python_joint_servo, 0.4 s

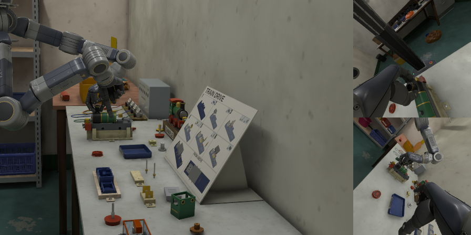R joints 59 33 -45 98 72 -93 -72, 471 -217 201, 30 14 -94, 21 96 21, 72, tips 15 -12 123, 15 106 124, 6 43 74, -10 40 67, -21 39 60. L joints 14 73 -89 55 101 -107 -134, 452 98 130, 0 -1 -100, 100 5 0, 13, tips 15 -34 124, 23 -61 125, 7 -64 125, -10 -41 59, -21 -41 54. Torso joints 652. Base. Camera 269 -1730 517, 27 94 -22, 96 -27 5
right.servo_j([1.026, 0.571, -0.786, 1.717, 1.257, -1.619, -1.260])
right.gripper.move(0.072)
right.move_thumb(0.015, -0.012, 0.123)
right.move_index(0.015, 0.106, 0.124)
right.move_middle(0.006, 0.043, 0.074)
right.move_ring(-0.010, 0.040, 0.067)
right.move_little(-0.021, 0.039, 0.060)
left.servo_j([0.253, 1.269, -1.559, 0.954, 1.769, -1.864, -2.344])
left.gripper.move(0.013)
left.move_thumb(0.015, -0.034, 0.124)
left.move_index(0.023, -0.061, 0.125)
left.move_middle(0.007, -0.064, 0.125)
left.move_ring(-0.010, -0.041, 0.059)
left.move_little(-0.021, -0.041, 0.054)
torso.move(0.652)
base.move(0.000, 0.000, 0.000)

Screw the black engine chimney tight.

right.servo_j([1.026, 0.570, -0.786, 1.717, 1.257, -1.619, -1.261])
right.move_index(0.016, 0.106, 0.124)
right.move_ring(-0.010, 0.040, 0.066)
left.servo_j([0.235, 1.273, -1.563, 0.944, 1.759, -1.880, -2.379])
left.gripper.move(0.012)
left.move_thumb(0.014, -0.034, 0.124)
left.move_index(0.023, -0.062, 0.125)
left.move_middle(0.006, -0.060, 0.124)
left.move_ring(-0.010, -0.041, 0.060)
left.move_little(-0.021, -0.040, 0.054)
